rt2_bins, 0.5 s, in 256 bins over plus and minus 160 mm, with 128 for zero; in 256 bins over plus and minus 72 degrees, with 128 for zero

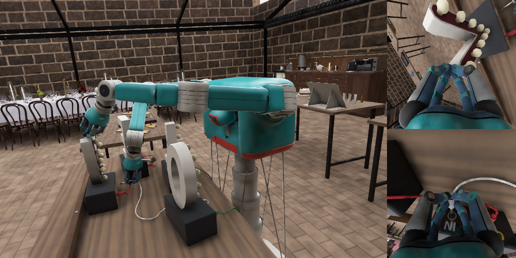R 522 -138 47, 16 -21 -96, 79 61 -1, 11, tips 0 -10 122, 10 0 121, 0 15 123, -14 0 122. L 661 -61 312, 47 -45 -76, -88 -15 -46, 0, tips 0 6 123, 6 0 123, 0 -7 123, -4 0 122. Base. Camera 646 900 546, -38 -88 -27, -91 41 -8

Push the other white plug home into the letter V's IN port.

0 139 127 128 128 128 128 255 128 128 128 128 128 128 128 128 128 128 128 128 128 128 128 128 128 128 255 128 128 128 128 128 128 128 128 128 128 128 128 128 128 128
